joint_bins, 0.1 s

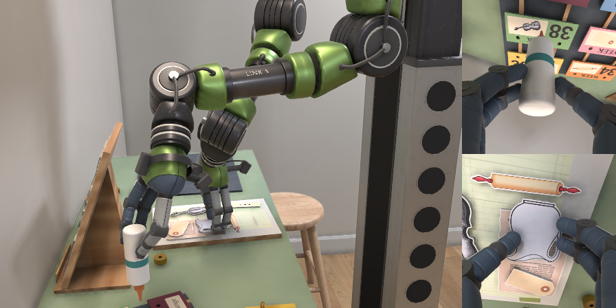R joints -54 13 49 -30 -90 -43, 342 40 36, 0 0 -100, -24 97 0, 36, tips 0 -27 145, 12 26 147, -12 25 147. L joints 8 -5 92 -46 -77 -62, 493 367 173, 41 14 -90, -33 94 0, 25, tips 0 22 145, 12 -19 147, -12 -21 146. Torso joints 845. Base. Camera 447 1049 540, -13 -93 -33, -99 15 -2

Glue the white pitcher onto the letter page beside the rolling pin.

128 127 131 128 126 127 67 128 118 130 128 138 130 128 138 130 128 128 128 128 128 128 20 128 128 128 128 128 128 128 128 128 128 128 128 128
